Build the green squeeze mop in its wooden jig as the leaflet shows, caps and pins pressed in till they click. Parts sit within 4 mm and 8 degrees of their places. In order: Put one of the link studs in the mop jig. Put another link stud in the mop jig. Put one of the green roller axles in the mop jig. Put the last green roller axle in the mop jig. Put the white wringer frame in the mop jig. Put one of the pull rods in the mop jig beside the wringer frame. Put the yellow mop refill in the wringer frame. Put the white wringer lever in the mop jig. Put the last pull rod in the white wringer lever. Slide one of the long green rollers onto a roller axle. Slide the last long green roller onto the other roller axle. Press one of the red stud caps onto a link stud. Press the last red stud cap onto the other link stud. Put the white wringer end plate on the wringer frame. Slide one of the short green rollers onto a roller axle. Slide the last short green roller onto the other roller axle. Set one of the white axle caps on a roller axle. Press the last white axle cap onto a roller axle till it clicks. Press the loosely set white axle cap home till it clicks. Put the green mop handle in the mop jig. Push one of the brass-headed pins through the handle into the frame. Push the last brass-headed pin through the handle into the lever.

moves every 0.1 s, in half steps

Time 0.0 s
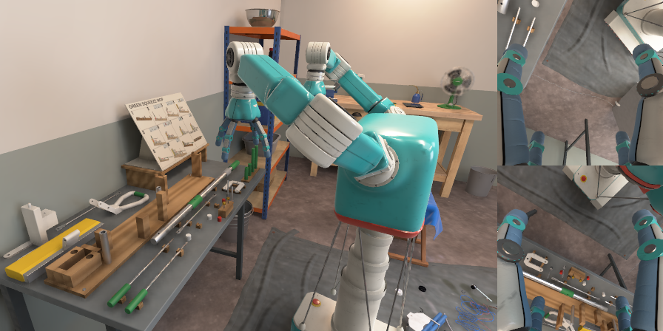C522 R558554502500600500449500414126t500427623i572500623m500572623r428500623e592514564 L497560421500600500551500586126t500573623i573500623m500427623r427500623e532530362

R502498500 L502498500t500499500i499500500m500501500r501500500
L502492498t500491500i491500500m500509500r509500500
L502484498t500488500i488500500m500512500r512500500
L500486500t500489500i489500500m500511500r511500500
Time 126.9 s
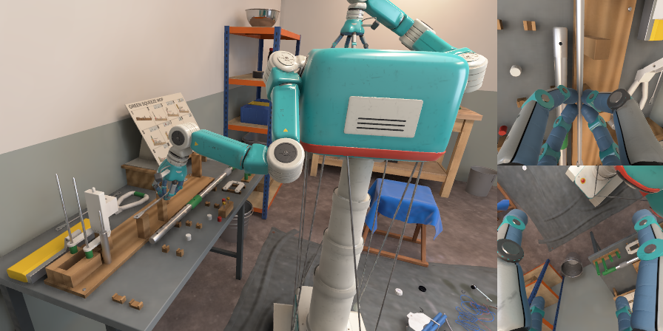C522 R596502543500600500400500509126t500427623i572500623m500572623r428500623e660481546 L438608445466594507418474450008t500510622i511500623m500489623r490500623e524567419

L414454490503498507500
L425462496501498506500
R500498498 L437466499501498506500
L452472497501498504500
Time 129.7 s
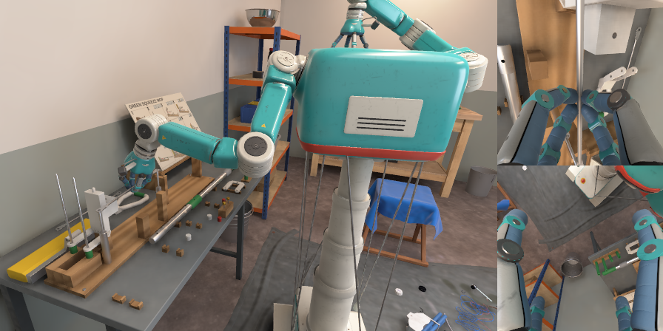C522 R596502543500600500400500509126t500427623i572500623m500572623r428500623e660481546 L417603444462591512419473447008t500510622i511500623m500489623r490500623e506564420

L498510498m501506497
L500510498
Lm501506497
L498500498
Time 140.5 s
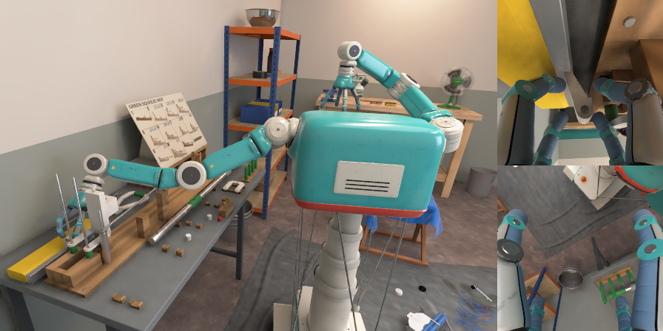C522 R597551543500600500400500509126t500427623i572500623m500572623r428500623e660530549 L379633422487578439586540533044t500528623i529500623m500471624r471500623e457598461

hold
Lr500500501
hold
hold
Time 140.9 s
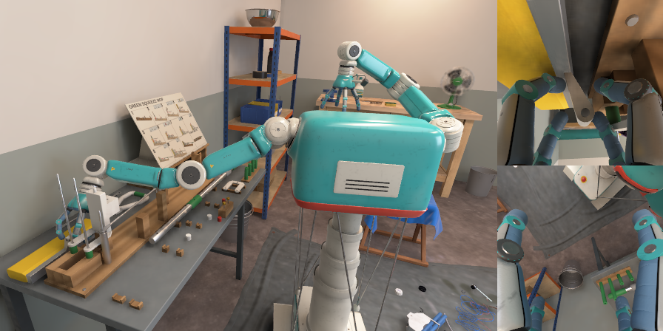C522 R597551543500600500400500509126t500427623i572500623m500572623r428500623e660530549 L379633421487578439586540533044t500528623i529500623m500471624r472500623e457597461

Lt500495500i495500500m500506500r505500500
L498500498r505500500
Lt500495500i495500500m500506500r506500500
Lt500495500i499500500m500506500r506500500
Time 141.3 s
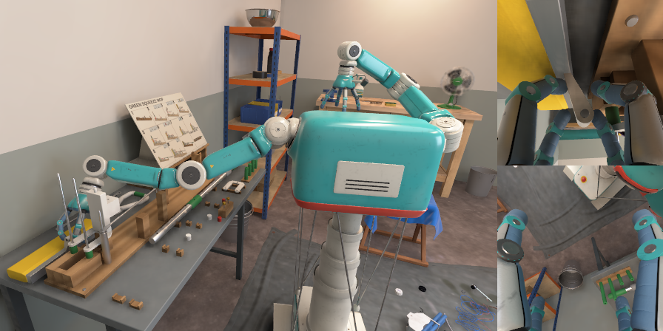C522 R597551543500600500400500509126t500427623i572500623m500572623r428500623e660530549 L379634421487578439586540533034t500524623i526500624m500476624r475500624e457597461

Lt500495500m500506499r501500499
Lt500495500m500506499r500500499
Lt500495500m500506499
Lt500495500m500505500
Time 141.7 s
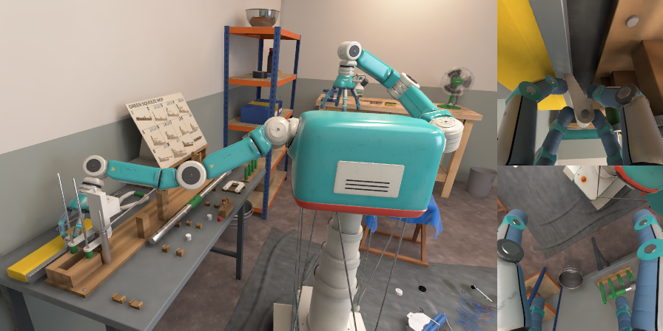C522 R597551543500600500400500509126t500427623i572500623m500572623r428500623e660530549 L379634421487578439586540533022t500518623i526500624m500482623r476500623e457597461

Lt500495500m500502500
Lt500495500m500499500
Lt500495500
Lt500495500
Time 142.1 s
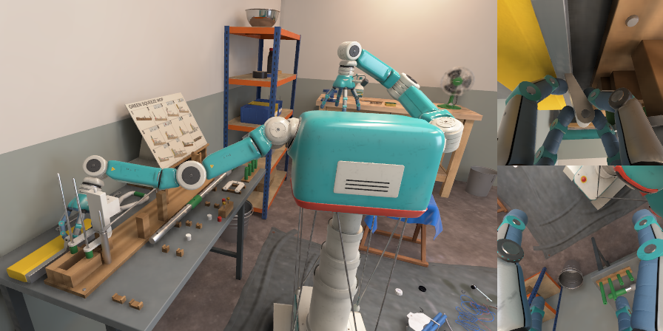C522 R597551543500600500400500509126t500427623i572500623m500572623r428500623e660530549 L379634421487578439586540533017t500513624i526500624m500482623r475500623e457597461

Lt500491495i484500494m500516492r515500494
Lt500482488i470500484m500530481r529500485
Lt500476480i462500474m500538470r536500475
Li464500475r533500477
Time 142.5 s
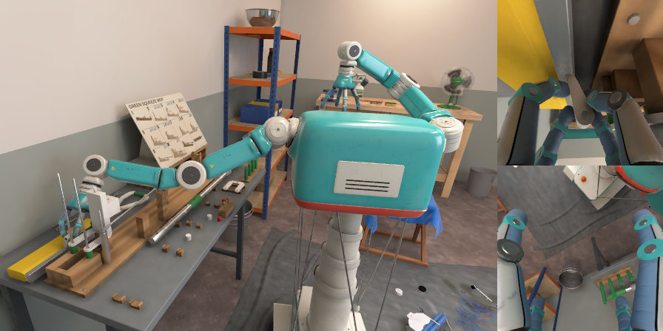C522 R597551543500600500400500509126t500427623i572500623m500572623r428500623e660530549 L379633422486578439585541533013t500510622i521500622m500484622r481500622e457597461

Lt500477482i466500476m500536472r532500477
Li467500477r530500478
L503510496501498496500
hold
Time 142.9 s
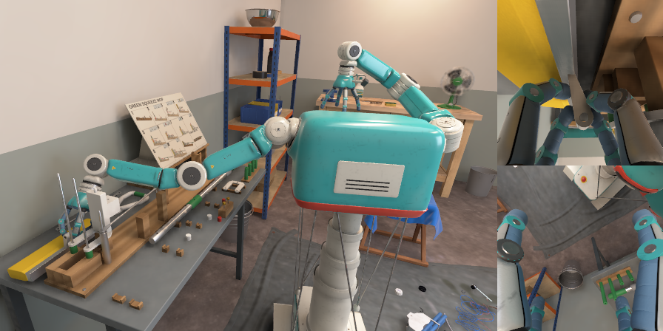C522 R597551543500600500400500509126t500427623i572500623m500572623r428500623e660530549 L379632422485578439585542533013t500510622i520500621m500484622r483500621e457598460

hold
R497492495 L503506496
R497480495e502486500 L503492496e498478498
R497462495e504468499 L503474496e499458492
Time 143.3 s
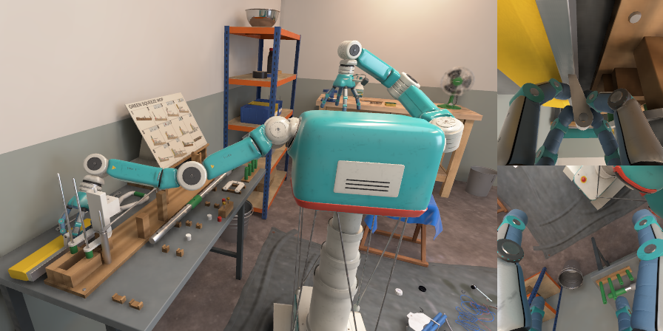C522 R596549543500600500400500509126t500427623i572500623m500572623r428500623e660528549 L379631422485578439585541533012t500510621i520500621m500484622r484500620e458597460

R499450496e503458496 L501458496e498448491
R500448498e501460496 L498450498t500479485r525500483e497452493
R500452498e500464498 L498448500e499456496
R500458498e502466500 L498456500e501458496
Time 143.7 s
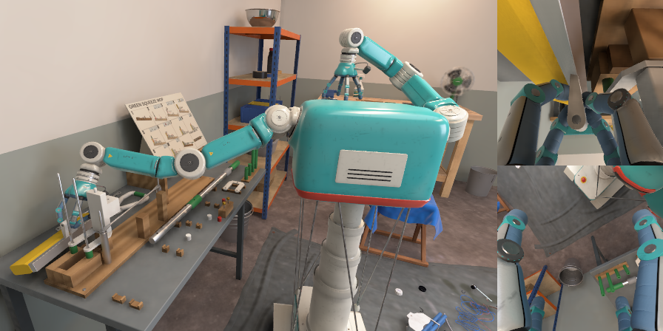C522 R596538543500600500400500509126t500427623i572500623m500572623r428500623e660518547 L379622422487578439585540533011t500508620i519500621m500484623r486500619e457586457

R500470498e506472503 L498466498e501462496
R500484498e506486503 L498480498e502476498
Le502494500
hold
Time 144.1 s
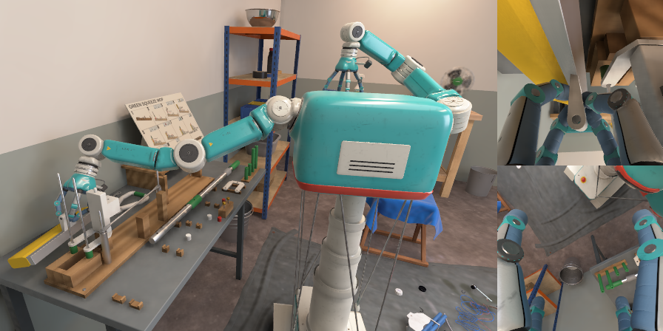C522 R597535543500600500400500509126t500427623i572500623m500572623r428500623e660514547 L379617421487578439585540533011t500508620i519500621m500484623r486500619e458580456

hold
Lt500480486i469499478m501536471r524499484
hold
R498490498e502498502 L498492500e500496502
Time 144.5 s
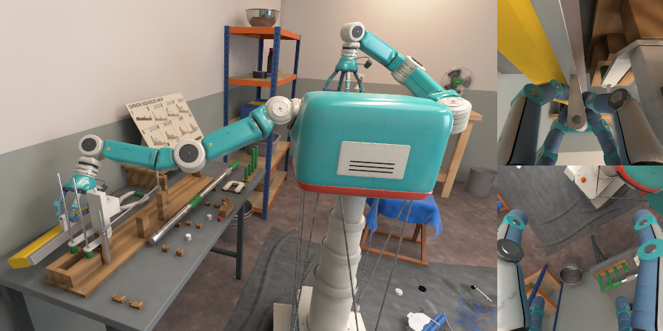C522 R597535543500600500400500509126t500427623i572500623m500572623r428500623e660514547 L379617421487578439585540533011t500508620i519500621m500484623r486500619e458580456

R498478498e502486500 L498480500e500484500
R499464496e502472500 L498464498i469499477m501536470r524499484e500470498
R501454496e502462498 L498454498e501462496
R501448496e500460498 L498448498i469499477m501537470r524499484e501460496
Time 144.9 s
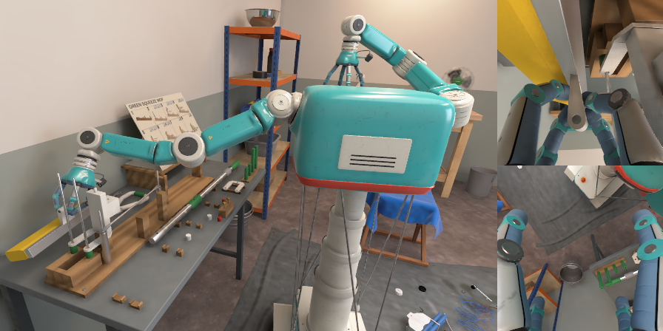C522 R596528543500600500400500509126t500427623i572500623m500572623r428500623e660507547 L379611421487578439585540533011t500508620i518500621m500484623r486500619e458573455

R500452498e502464498 L498452498i469499477m501537470r524499484e500462498
R498460498e502468500 L498460498i469499477m501537470r524499484e500466500
R501462496e502470500 L498462498i469499477m501537470r524498485e500468502
R501464496e502472502 L498464498i469498477m501537470r523498485e500468502
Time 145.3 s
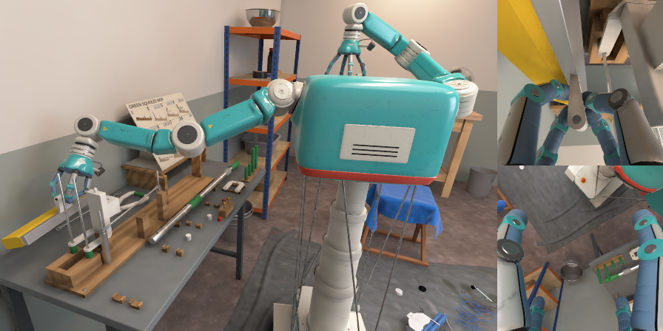C522 R596518543500600500400500509126t500427623i572500623m500572623r428500623e660498546 L379601421487578439585540534011t500509620i518500621m500484623r486500619e457565454

R500464498e504472503 L498464498i469498477m502537470r523498485e502466502
R498460498e502466502 L498462498i469498477m502537469r523498484e502464502
R499458496e502464500 L498458498i469498476m502537469r523498484e502462500
R499458496e502466500 L498458498i469498476m502537469r523498484e500464500
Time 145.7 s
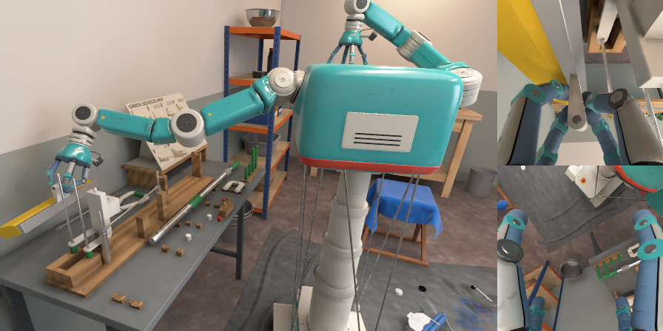C522 R596510543500600500400500509126t500427623i572500623m500572623r428500623e660490546 L379593421487578439585540533011t500509620i518500621m500484623r486500619e458556453

R500462498e504470503 L498462500t501481486i469498477m502537469r523498485e502468502
R500464498e504470503 L498462500i469498477m502537469r523498485e502466502
R500470498e505474505 L498468498t501481487i469498477m502537469r523498485e502466502
R501480496e505484505 L498480498t501481487i469498477m502537469r523498485e502476502
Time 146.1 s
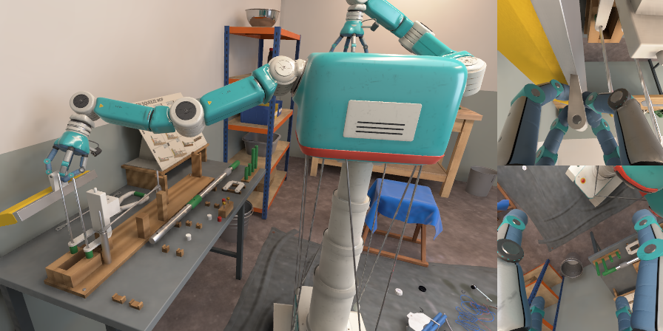C522 R596503543500600500400500509126t500427623i572500623m500572623r428500623e660482546 L379585422487578439585540533011t500509620i518500621m500484623r486500619e458548453

L500494498t501481487i469498477m502537469r523498485e501494504
Li469498476m502537468r523498485
Li468498476m502537468r523498485
Lt501481487i468498476m502537468r523497485
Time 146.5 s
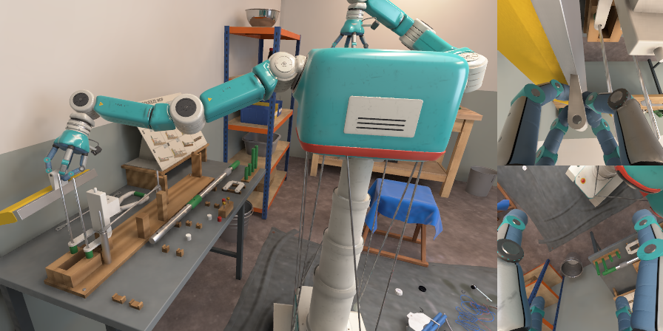C522 R596502543500600500400500509126t500427623i572500623m500572623r428500623e660481546 L379585422488578439585540534011t500509620i518500621m500484623r486500619e458546453

Lt501481487i468498476m502537468r523497485
L498488498501498504500t501481487i468498476m502537468r522497486
L499472496504494511500t501481487i468498476m502537468r522497486
L503456494509490518500t501481487i468498476m502537468r522497486
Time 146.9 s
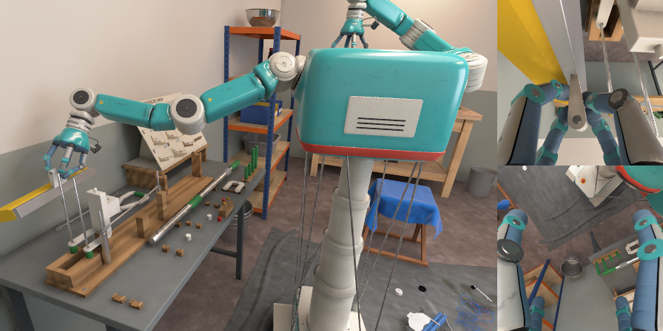C522 R596502543500600500400500509126t500427623i572500623m500572623r428500623e660481546 L379583422486578440583543536011t500509620i518500621m500484623r486500619e458547452

L505440493512486523500t501481487i468498476m502537468r522497486
L505432493514484525500t501481487i468498476m502537468r522497486
L503428494515482527500t501481487i468498475m502537467r522497486
R498498498 L503426494515482527500t501481487i468498475m502537467r522497486
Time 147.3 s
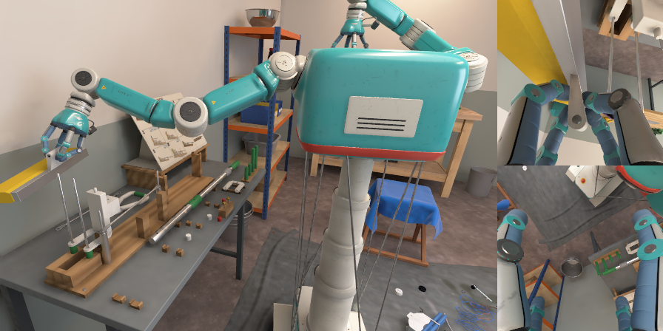C522 R597502543500600500400500509126t500427623i572500623m500572623r428500623e660481546 L380569421477581446569553549011t500509620i518500621m500484623r486500619e461547447

L505426493515482527500t501481487i468497475m502537467r522497486
L505428493517482528500t501481487i468497475m502537467r522497486
L505432493520480526500t501482488i468497475m503537467r522497487
L507436493520480524500t501482488i468497475m503537467r521497487
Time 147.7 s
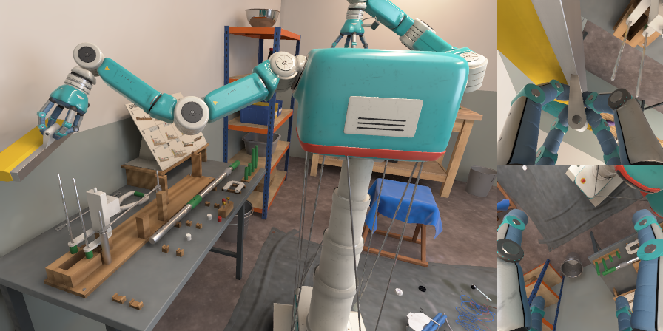C522 R596502543500600500400500509126t500427623i572500623m500572623r428500623e660481546 L381554421468582452549557565011t500509620i518500621m500484623r486500619e461546445

L508444491520482524500t501482488i468497475m503537467r521497487
L510452490520482524500t501482488i468497475m503537467r521497487
L512458490522482522500t501482488i468497475m503537467r521497487
L512462490522482522500t501482488i468497475m503538467r521497487
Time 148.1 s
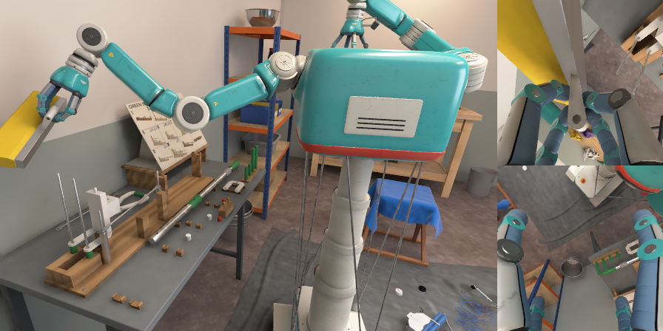C522 R596502543500600500400500509126t500427623i572500623m500572623r428500623e660481546 L383543419459582460529553580011t500509621i518500621m500484623r486500620e461545445

L512468490522482522500t501482488i468497475m503538467r521497487
L514474490523482520500t501482488i468497475m503538467r521497488
L516478489525482521500t501482488i468497474m503538466r521497487
L517482487525480521500t501482488i468497474m503538466r521497487
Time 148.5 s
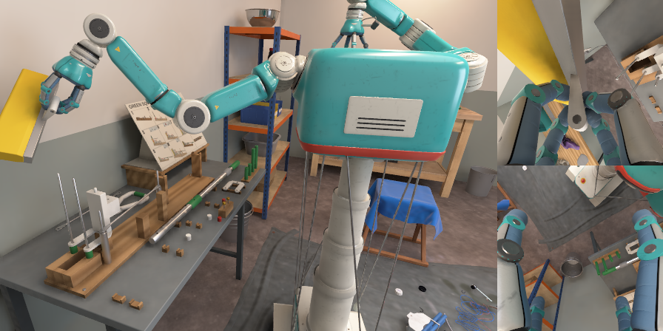C522 R596502543500600500400500509126t500427623i572500623m500572623r428500623e660481546 L386537418450581469509541591011t500509621i518500621m500484623r486500620e461547446

L517486487525480521500t501482488i468497474m503538466r521497487
L517488487525482521500t501482488i468497474m503538466r521497487
L519492487525484519500t501482488i468497474m503538466r521497487
L519496487525484517500t501482488i467497474m503538466r521496488
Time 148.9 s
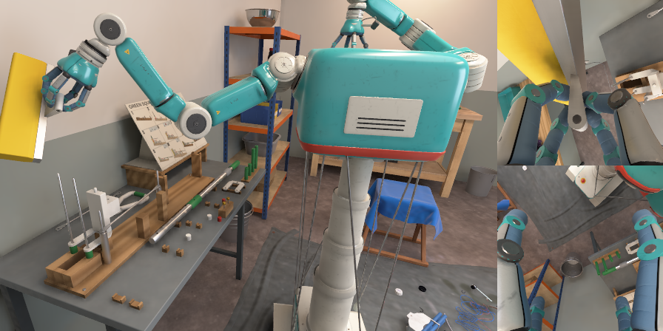C522 R596502543500600500400500509126t500427623i572500623m500572623r428500623e660481546 L390535416442578476491523597011t500509621i518500621m500484622r486500620e461550449

L519498485528482515500t501482488i467497474m503538466r521496488
L519498485530482516500t501482488i467497474m503538466r520496488
L519498487530484516500t501482489i467497474m503538466r521496488
L519498487530486516500t501482489i467497474m503538466r520496488e505514507
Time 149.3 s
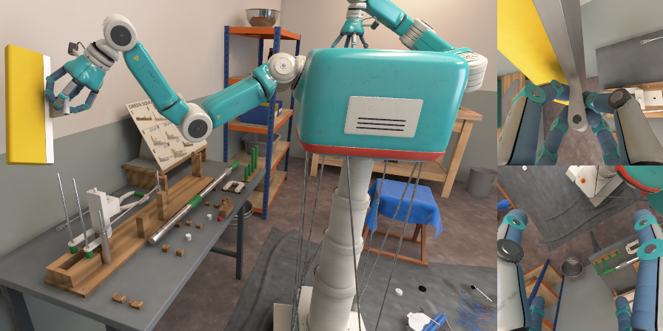C522 R596502543500600500400500509126t500427623i572500623m500572623r428500623e660481546 L394535414435575485477499597011t500509621i518500621m500484622r486500620e461552452

L519498487530484514500t501482489i467497474m503538466r520496488e514516492
L521498486530484512500t501482488i467497474m503538466r520496488e517518485
L519498487530486514500t501482488i467497474m503538466r520496488e519518483
L519500487530486512500t501482488i467497473m503538465r520496488e519518487
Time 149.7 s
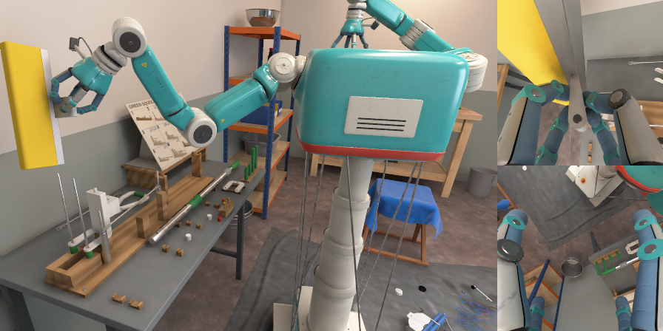C522 R596502543500600500400500509126t500427623i572500623m500572623r428500623e660481546 L398535412429570494467475591011t500509621i518500621m500484622r486500620e465555448

L516498489530488512500t501482488i467497473m503538465r520496488e514514492
L514498488528488511500t501482488i467497473m503538465r520496488e511514494
L512498490525490509500t501482488i467497473m503538465r520496488e513514494
L510500492521492506500t501482488i467497473m503538465r520496488e511510494
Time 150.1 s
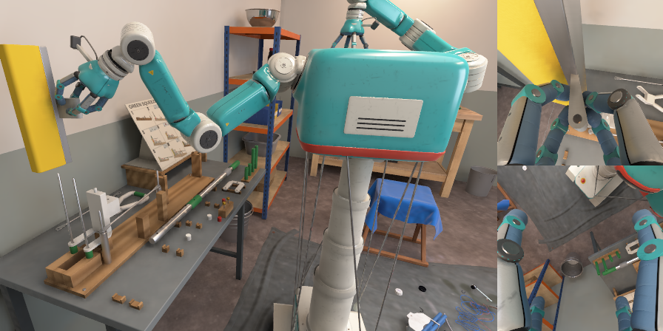C522 R596502543500600500400500509126t500427623i572500623m500572623r428500623e660481546 L402535411424565501461454580011t500509621i518500621m500484622r486500620e468557445

L507498493515494505500t501482488i467497473m503538465r520496488e509508498
L505498495509496504500t501482488i467497473m503538465r520496489e504508501
L501498496t501482488i467497473m503538465r520496489
Lt501482488i467497473m503538465r520496489
